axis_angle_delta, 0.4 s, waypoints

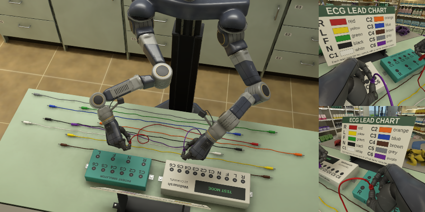R 621 -148 134, -4 62 -78, 98 16 8, 1, tips 15 35 106, 19 58 108, 6 45 63, -10 43 56, -22 42 51. L 617 80 140, -12 -61 -79, -98 19 0, 1, tips 17 -36 106, 19 -57 108, 6 -45 62, -10 -43 56, -22 -42 51. Base. Camera 1362 103 1427, -60 -10 -80, -18 98 1

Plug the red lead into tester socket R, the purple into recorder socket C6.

right position: 3.1 2.8 -3.9; rotation: 0.89 0.43 0.11 8.2; gripper: 0.0; thumb: 0.1 1.4 -0.8; index: 0.3 -1.5 -0.9; middle: 0.0 -0.1 0.0; ring: 0.0 0.0 0.0; little: 0.1 -0.1 0.0
left position: 4.7 -0.7 -2.7; rotation: -0.99 0.11 -0.12 7.3; gripper: 0.0; thumb: 0.3 -1.9 -1.2; index: 0.3 1.8 -1.2; middle: 0.0 0.0 0.0; ring: 0.0 0.0 0.0; little: 0.1 0.1 0.0
base: 0.0 0.0 0.0
